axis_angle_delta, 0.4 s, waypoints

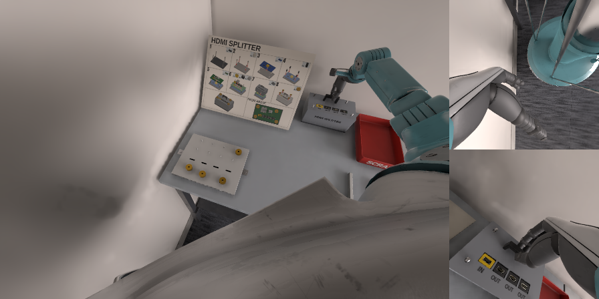R 435 -697 966, -7 5 -100, 69 -72 -9, 7, tips 14 35 124, 21 57 125, 4 58 125. L -22 256 644, -71 0 -70, -70 3 71, 96, tips 15 12 123, 21 -106 124, 4 -106 125. Base. Head -26 57. Camera 95 -30 1479, 49 -23 -84, -43 -90 0

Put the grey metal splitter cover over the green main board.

right position: -0.1 0.0 0.0; rotation: 0.22 0.93 0.29 0.2; gripper: 0.8; thumb: 0.0 -0.1 0.0; index: 0.0 0.1 0.0; middle: 0.0 0.1 0.0
left position: 0.0 0.0 0.0; rotation: 0.68 0.73 -0.06 0.4
base: 0.0 0.0 0.0
head: 0.1 0.0
